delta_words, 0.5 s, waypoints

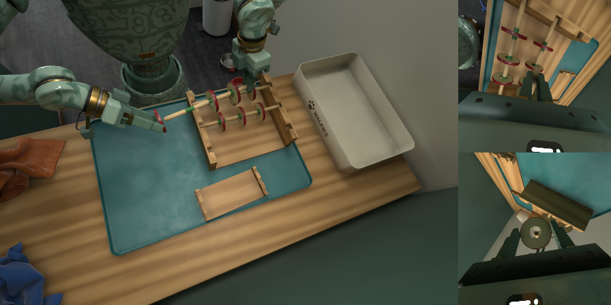R -128 539 268, 84 54 -4, -38 64 67, 62. L 122 539 408, 13 97 -23, 47 -26 -84, 10. Base. Camera 1527, 11 93 34, 99 -12 0

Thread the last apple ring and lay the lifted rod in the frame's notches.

R right 58 down 2 away 33 tipaway 0 close 2 L right 0 tipaway 0 close 10 B500500500
